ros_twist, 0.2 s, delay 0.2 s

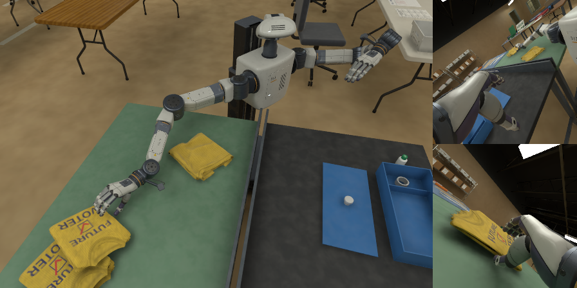R 229 -1016 850, 16 -79 -59, 12 -58 81, 62, tips 15 9 125, 21 85 125, 4 86 125, -12 86 121, -28 88 109. L 450 120 1069, -1 -39 -92, 3 92 -39, 96, tips 15 12 123, 21 -104 125, 4 -107 126, -12 -107 122, -28 -105 102. Camera 908 -1055 1769, -54 44 -71, 64 77 0

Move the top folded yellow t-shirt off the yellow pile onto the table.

right_twist: {linear: {x: 0.004, y: -0.015, z: 0.001}, angular: {x: 0.00, y: 0.00, z: 0.00}}
right_gripper: {position: 0.062}
right_thumb: {thumb_x: 0.000, thumb_y: 0.000, thumb_z: 0.000}
right_index: {index_x: 0.000, index_y: 0.000, index_z: 0.000}
right_middle: {middle_x: 0.000, middle_y: 0.000, middle_z: 0.000}
right_ring: {ring_x: 0.000, ring_y: 0.000, ring_z: 0.000}
right_little: {little_x: 0.000, little_y: 0.000, little_z: 0.000}
left_twist: {linear: {x: 0.000, y: 0.000, z: 0.000}, angular: {x: 0.00, y: 0.00, z: 0.00}}
left_gripper: {position: 0.096}
left_thumb: {thumb_x: 0.000, thumb_y: 0.000, thumb_z: 0.000}
left_index: {index_x: 0.000, index_y: 0.000, index_z: 0.000}
left_middle: {middle_x: 0.000, middle_y: 0.000, middle_z: 0.000}
left_ring: {ring_x: 0.000, ring_y: 0.000, ring_z: 0.000}
left_little: {little_x: 0.000, little_y: 0.000, little_z: 0.000}
